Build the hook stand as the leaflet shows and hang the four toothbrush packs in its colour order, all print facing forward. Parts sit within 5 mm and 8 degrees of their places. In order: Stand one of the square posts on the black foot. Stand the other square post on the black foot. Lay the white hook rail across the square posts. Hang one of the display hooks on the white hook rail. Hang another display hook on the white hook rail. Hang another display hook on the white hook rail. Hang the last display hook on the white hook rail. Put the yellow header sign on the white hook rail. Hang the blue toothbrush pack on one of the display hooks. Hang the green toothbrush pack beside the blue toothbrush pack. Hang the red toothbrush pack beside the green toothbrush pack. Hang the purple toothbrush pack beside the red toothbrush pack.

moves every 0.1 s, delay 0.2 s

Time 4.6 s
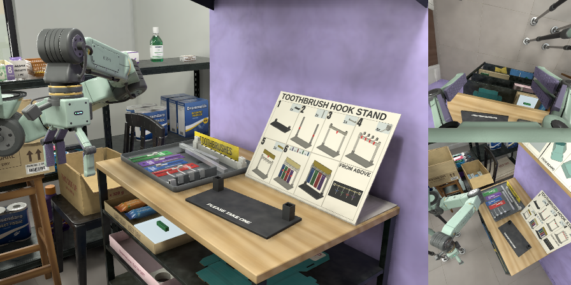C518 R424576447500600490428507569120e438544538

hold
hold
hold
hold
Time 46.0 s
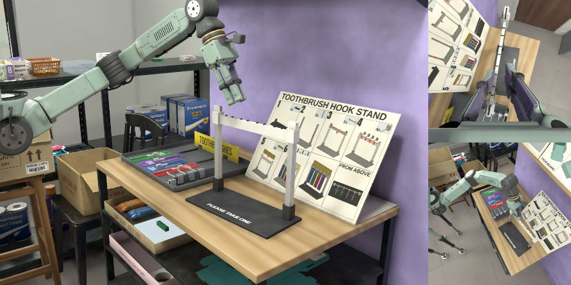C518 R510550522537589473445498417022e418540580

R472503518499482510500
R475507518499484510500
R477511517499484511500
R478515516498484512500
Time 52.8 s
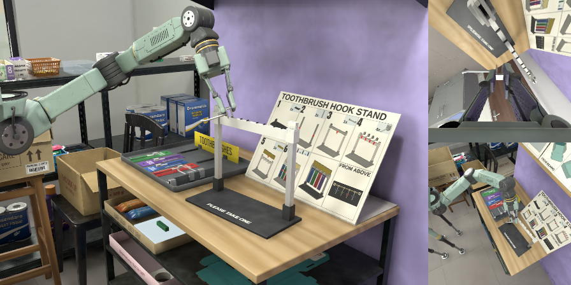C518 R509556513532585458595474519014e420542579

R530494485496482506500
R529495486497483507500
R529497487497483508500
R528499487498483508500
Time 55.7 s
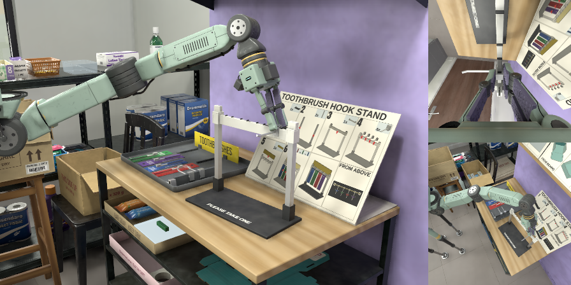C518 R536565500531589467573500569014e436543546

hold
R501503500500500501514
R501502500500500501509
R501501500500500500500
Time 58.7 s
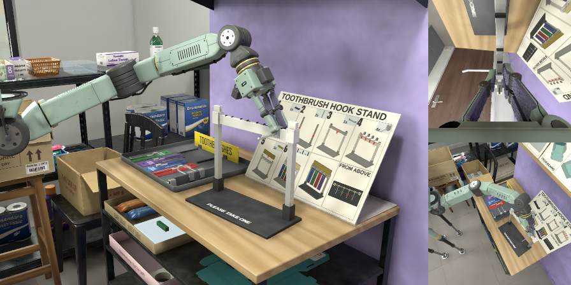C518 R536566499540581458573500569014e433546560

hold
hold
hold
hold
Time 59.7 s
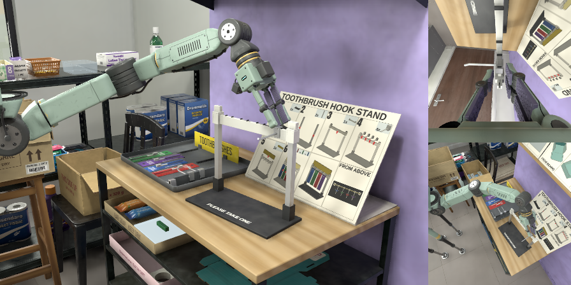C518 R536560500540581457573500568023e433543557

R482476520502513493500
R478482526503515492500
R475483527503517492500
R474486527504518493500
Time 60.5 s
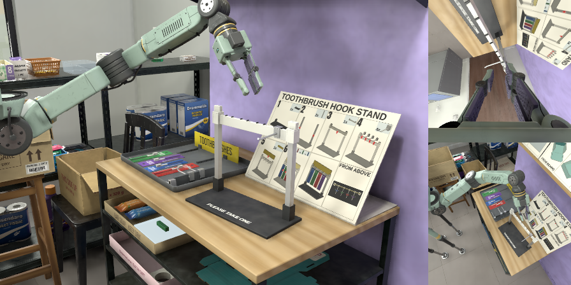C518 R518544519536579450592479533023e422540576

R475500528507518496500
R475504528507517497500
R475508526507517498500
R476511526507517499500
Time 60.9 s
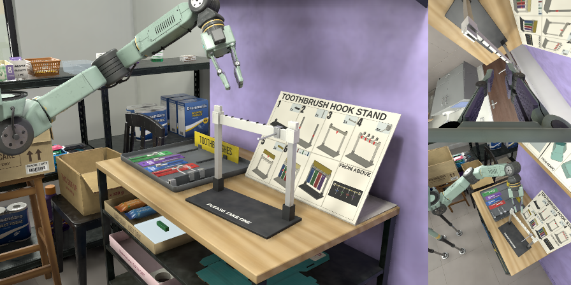C518 R508544531529581449595470507023e416541584

R477515526508518499500e494510512
R478520524508518500500
R479524523509517501500
R481529521509517502500
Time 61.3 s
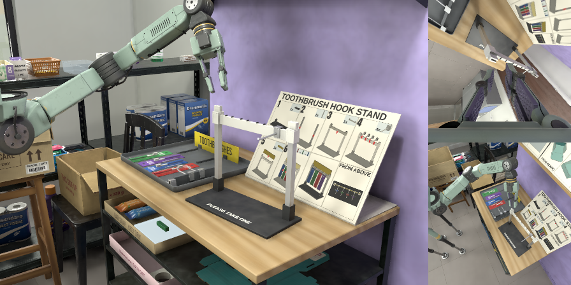C518 R499548540520585452593468483023e413544588

R483533519508517502500
R484540518508517503500
R486543516508517504500e495508508
R488547513508517505500e496506506
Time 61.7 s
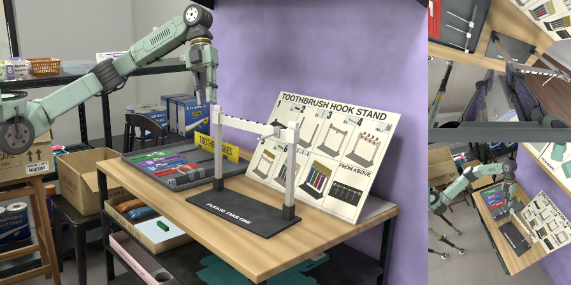C518 R490563550506591460585474454023e410551595

R489550512507517505500e495503505
R491551510506516506500e499509503
R491552510505515506500e504508501
R492552508505514507500e503508500
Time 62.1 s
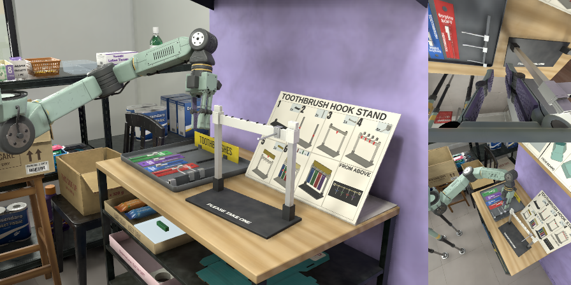C518 R486584555490595470572486432023e409554597

R493550508504513506500e507511499
R496539505502509504500
R499525502501504502500
R499512500
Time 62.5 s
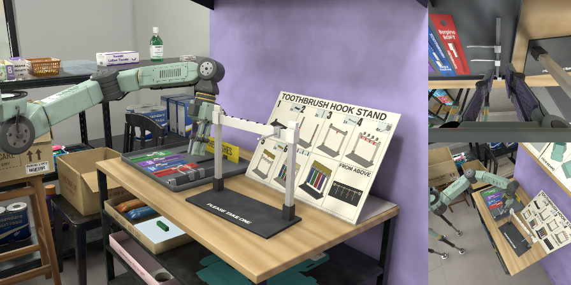C518 R483604558478595478560495420023e411558597

hold
hold
hold
R499503499
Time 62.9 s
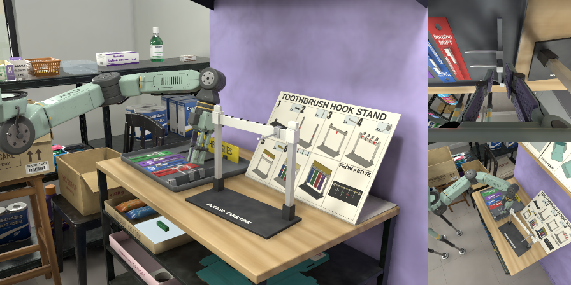C518 R483607558477595479559496419023e411560597

R498507498500499499500
R497512497
R497514497
R497514497
R497512498
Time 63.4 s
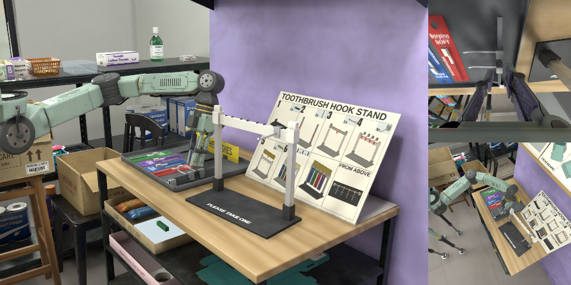C518 R482611557478595478560496420023e410562599

R497509498
R499507498
R499505499
R499503499
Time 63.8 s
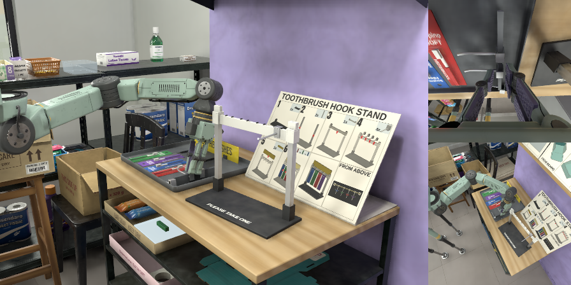C518 R481615556478595478560496420023e409564600

hold
hold
R500500500500500500477
hold
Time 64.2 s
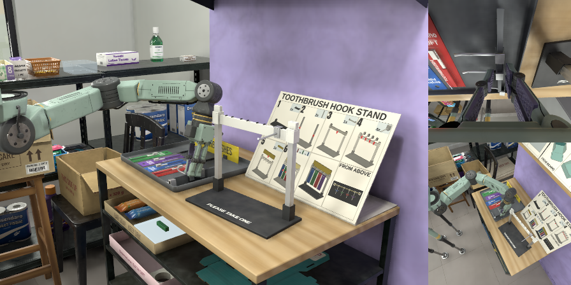C518 R481617556478595478560496420023e409564600

hold
hold
hold
hold
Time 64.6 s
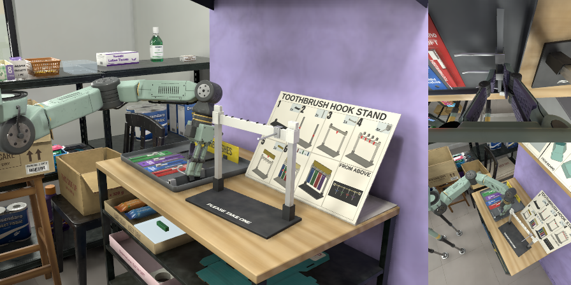C518 R481617556478595478560496420014e409564600

hold
hold
R500491500
R500481500
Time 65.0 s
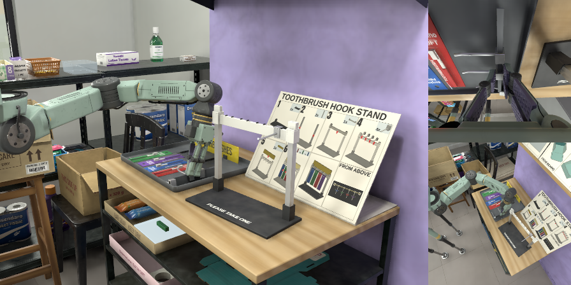C518 R481617556478595478560496420014e409564600

R500471500
R501466499
R501461497501496499500
R502459494501492496500
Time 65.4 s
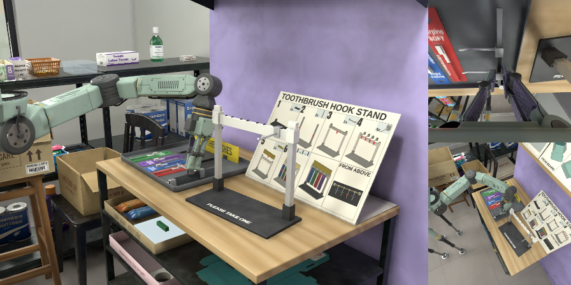C518 R480610556478595478560495420014e409561599

R502457491501487494500
R503456488501484493500
R504456486501483493500
R505457486500482494500
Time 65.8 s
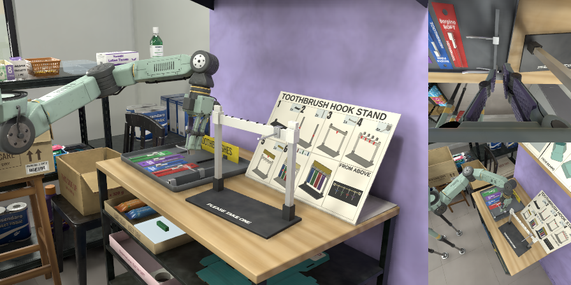C518 R481590553487597477570492429014e405548597

R506458486499482494500
R507459485498482495500e496488495
R508462484497482495500e502494495
R509465484497482496500e506497494
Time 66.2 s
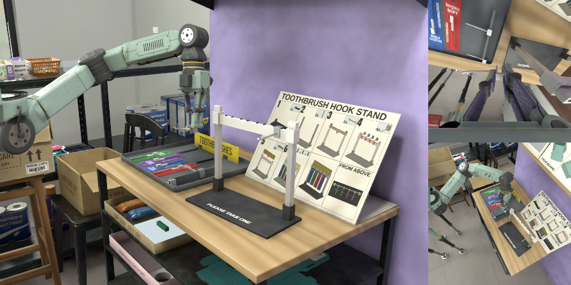C518 R484572547503597476585485450014e403539595

R512467484496481497500e509496491
R514471483496481498500e510494488
R517476482496481498500e513497487
R519479481496481498500e515497485
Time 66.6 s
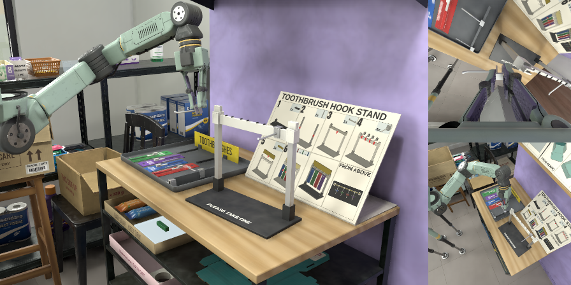C518 R488557540514595474594479475014e406537591

R521484481495482499500e516498484
R524487480495482500500e520501481
R526491479495481501500e521500479
R527495479495481502500
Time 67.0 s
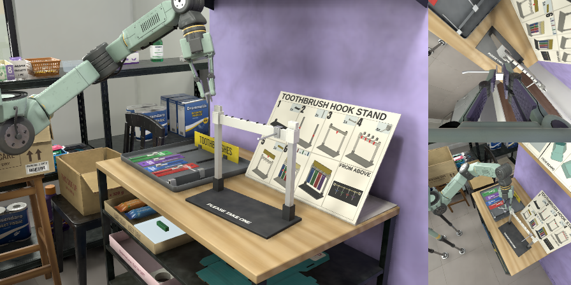C518 R496549532522593472597477503014e413536584

R527498480495482503500
R527500480496482503500
R528502480497481504500
R528504481497482505500
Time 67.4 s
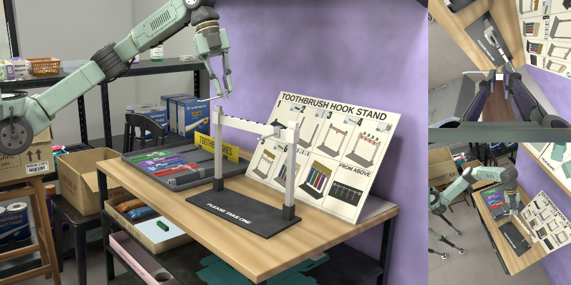C518 R507547523526593472594483530014e421535572

R528506481497483506500
R529508481498482506500
R527510482499483506500
R522512485499486506500
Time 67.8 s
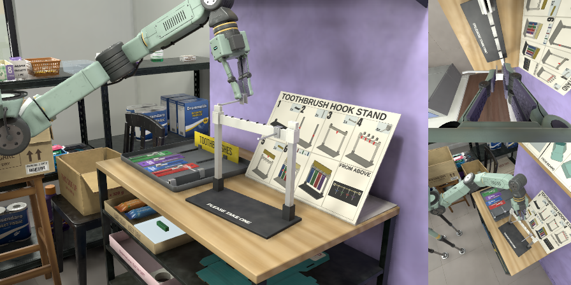C518 R519549515524594475584493554014e430534554

R514516490499491504500
R507518495500495501500
R503513500
hold
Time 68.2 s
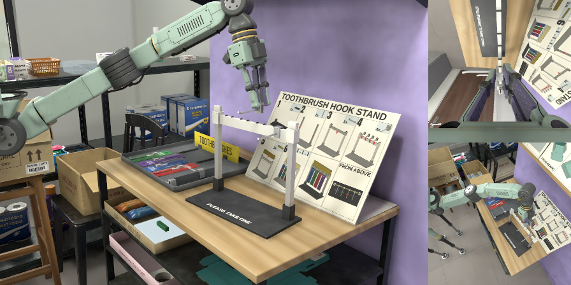C518 R526555509521595478573500568014e434537542

hold
hold
R499501500
R499503500
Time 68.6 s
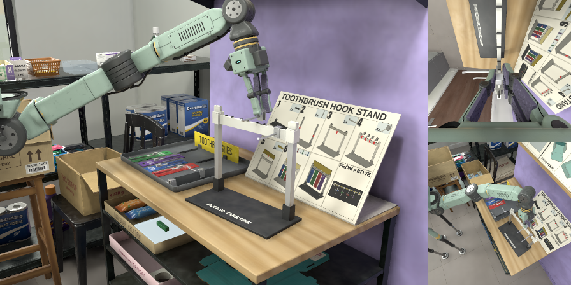C518 R527557509522595478573499569014e435538543

R499504500
R500505499
R500506500
R500507500
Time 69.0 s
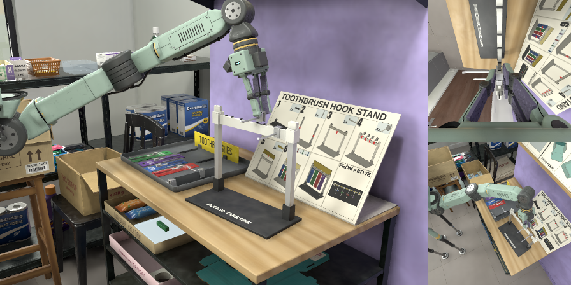C518 R527558509522595478573499569014e434538545

R500509500
R500510500
R500510500
R499508500
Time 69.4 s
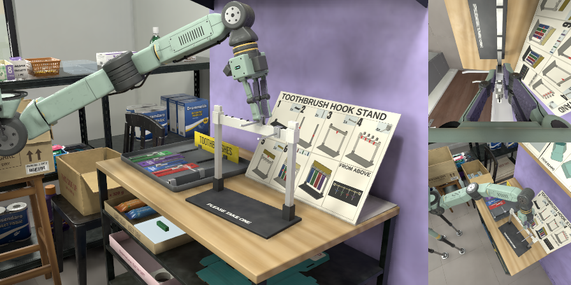C518 R527562509522595478573499569014e434540548

R499507500
R500506500
hold
hold
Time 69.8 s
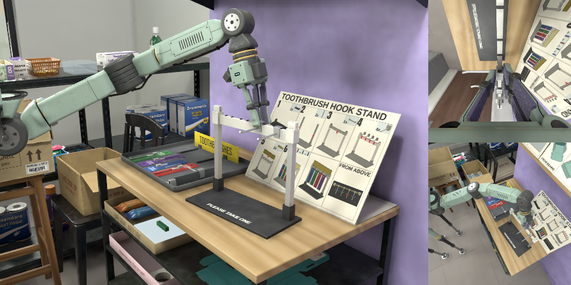C518 R526565509522595478573499569014e434541551

hold
R501500500500500501515
R500499500500500501509
R500499500500500500500
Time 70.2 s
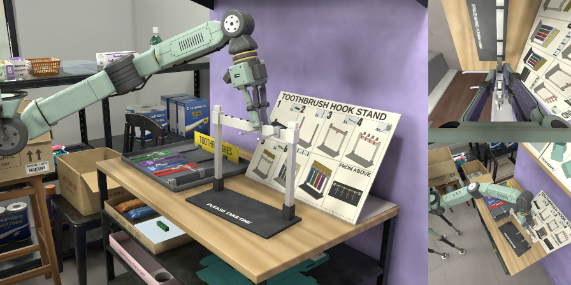C518 R527565509522595478573500569015e435541550

hold
hold
hold
hold
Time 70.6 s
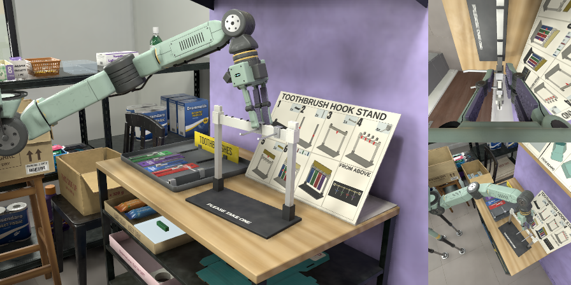C518 R527565509521595478573500569023e435541550

hold
R500490500
R500481500
R499474502500502499500
R499474505501504498500
R497482512502509496500
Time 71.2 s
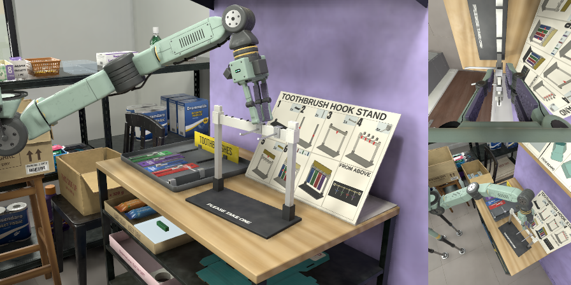C518 R527560509522595478573500568023e434538546

R495492518503513494500
R494500524504516493500
R493502525504518492500
R492504525505519493500
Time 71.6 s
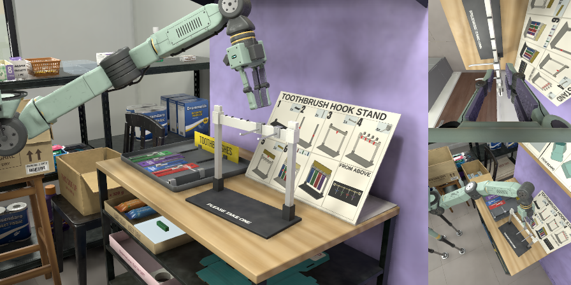C518 R525554515525594477582492557023e431536552

R492506525505518495500
R492508524505518496500
R492509524506518496500
R490510525507518496500
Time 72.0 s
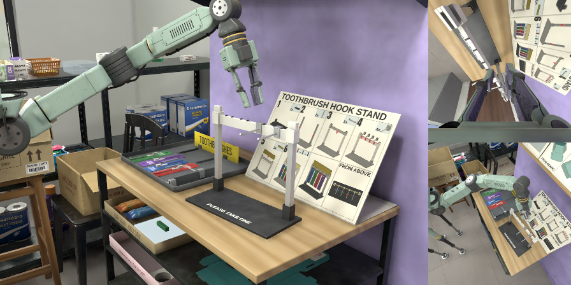C518 R522556526528593477593481532023e427538566

R489513525507518497500
R488515523506519498500
R487517523507519499500
R485519522507519500500
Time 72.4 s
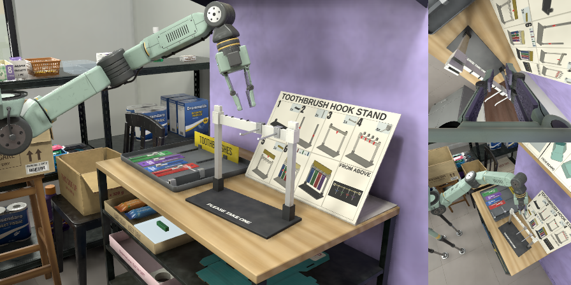C518 R518560536527594479596473505023e423541576

R484521521507518501500
R482523520506518502500
R481525519506518503500
R479527519506519504500
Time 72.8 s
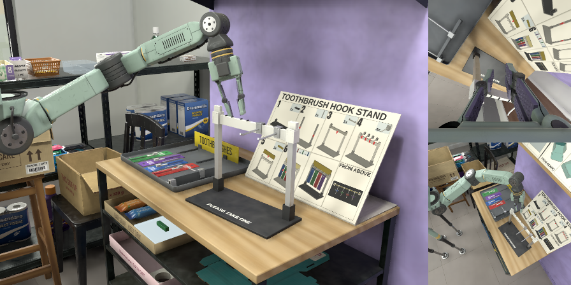C518 R512569545522596481594474476023e418545584

R479529517506519505500e493517515
R479531517505518505500
R478533516504518506500
R477534516503518507500
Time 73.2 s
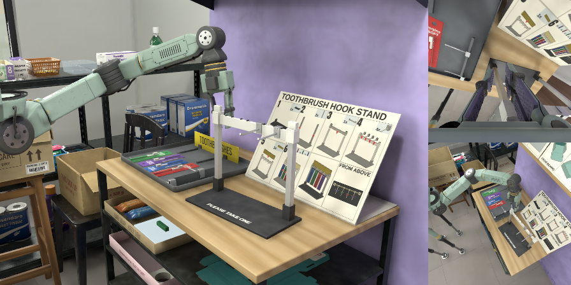C518 R503580553512598485584482449023e415552591

R478535515502518508500
R478536515501518508500
R480535513500517508500e492506508
R486530510500511506500e494502505
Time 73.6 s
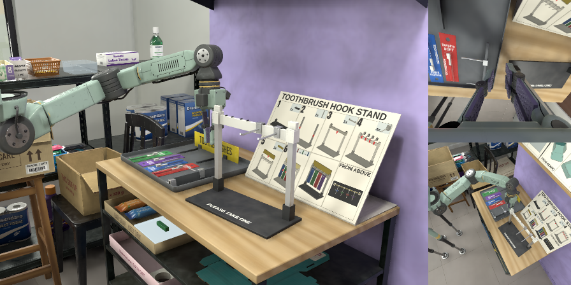C518 R494595559499599487569491429023e411559596

R494521504500505503500
R498512501
hold
R500500500
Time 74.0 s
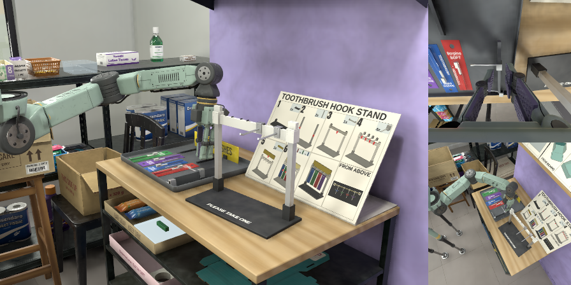C518 R489606563491599488559496419023e410560598

hold
R500501500
R500504499501498500500
R499509499501496499500
R499513498
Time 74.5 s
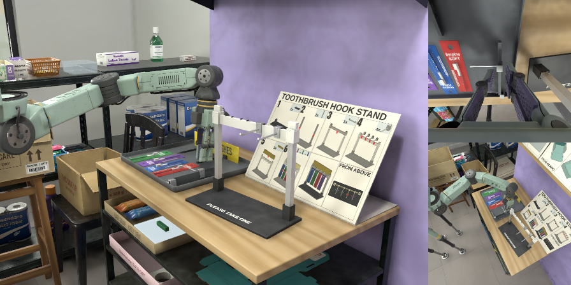C518 R489607563491599488559496420023e410561598

R498514498
R499514498
R499513498
R499510499
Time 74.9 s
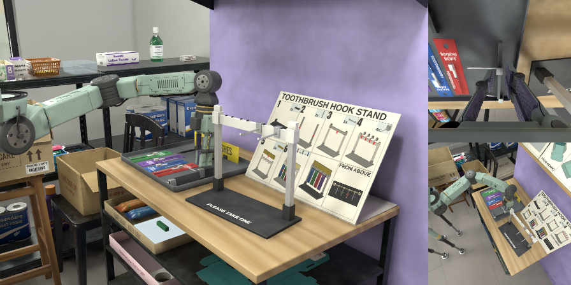C518 R488612562492599489562496421023e409563600

R499507499
R500505500
hold
R500501500
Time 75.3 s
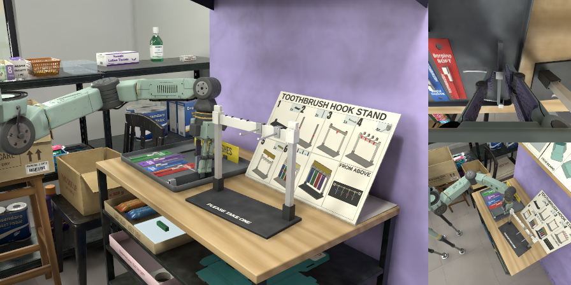C518 R488616561492599489562496421023e409565600

R500500500500500500477
hold
hold
hold
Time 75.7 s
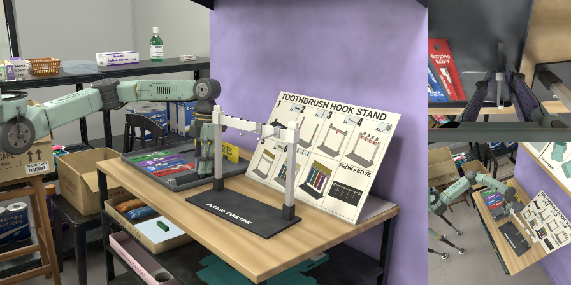C518 R488617562492599489562496421021e409565600

hold
hold
hold
hold
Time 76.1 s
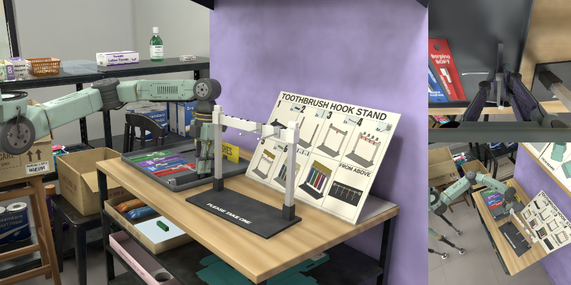C518 R488617562492599489562496421014e409565600

R500491500
R500481500
R501470499500498500500
R502465498500496499500
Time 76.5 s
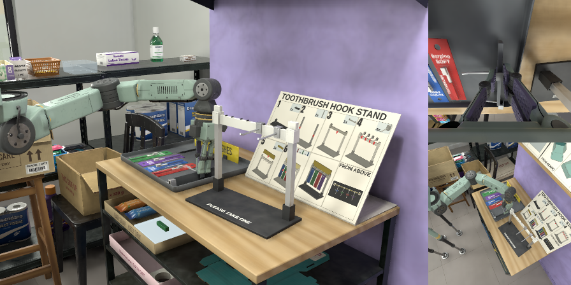C518 R488616562492599489562496421014e409564600

R507458496501491496500
R510455494502486494500
R512454492502483493500
R513455492502482494500
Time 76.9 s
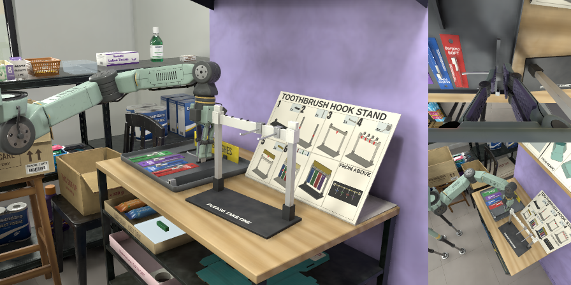C518 R490599560497599489569494428014e409554597

R514455492500481494500
R513457491499481495500
R513459490499481495500
R513461489498482496500
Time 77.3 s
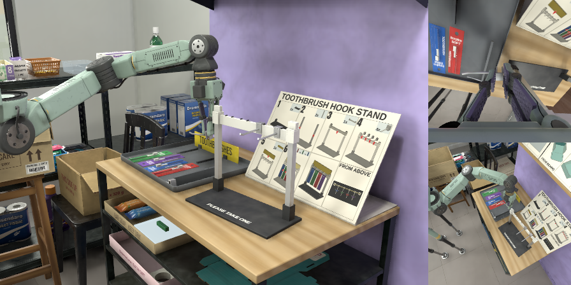C518 R495580557508599491585488448014e409543592

R513464487497482497500
R512467487497482497500
R512470486497481498500
R512473484497481499500e513494481
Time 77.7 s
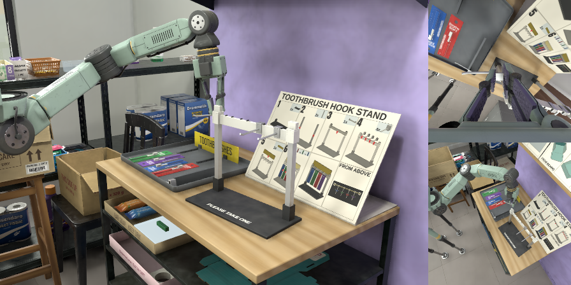C518 R500565553515598491594483470014e411537586

R512477482496481500500e517500480
R511482482496482500500
R511486481496482501500
R511489479496482501500
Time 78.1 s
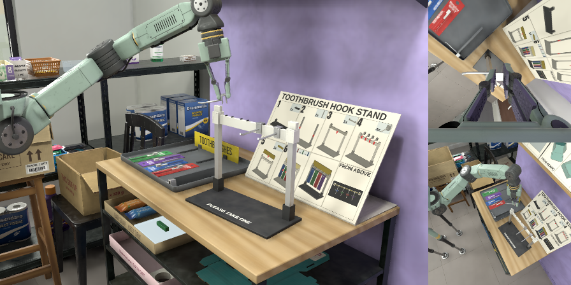C518 R506552545519598490598481502014e418533575

R512493477496482502500
R512496478496481502500
R511499477496481503500
R511502476497482504500
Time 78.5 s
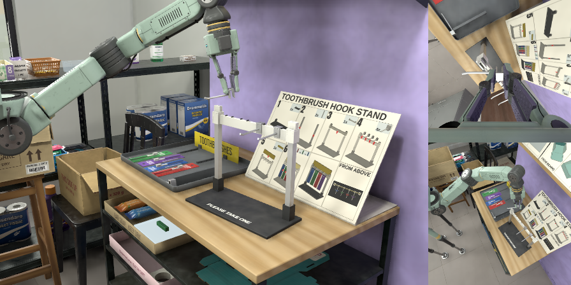C518 R510548536519598489595485529014e423531564

R511504476497482505500
R511506476498482506500
R510509478498483506500
R509511481499485505500
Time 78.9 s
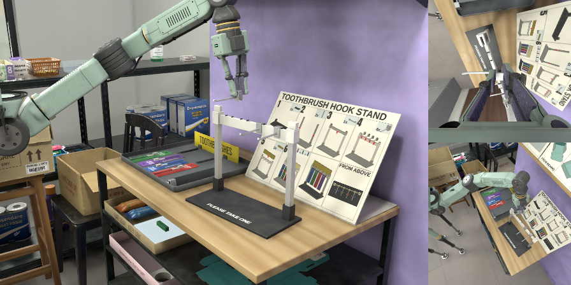C518 R515549526515598489584493554014e429532550

R506516488500490504500
R502518494500496502500
R500512498
R499504500
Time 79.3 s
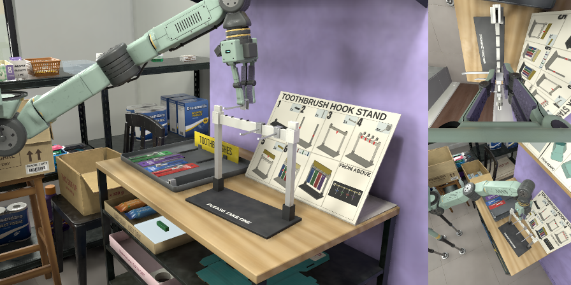C518 R518555519510599491573499568014e433535543

hold
hold
R500503500
R500505500
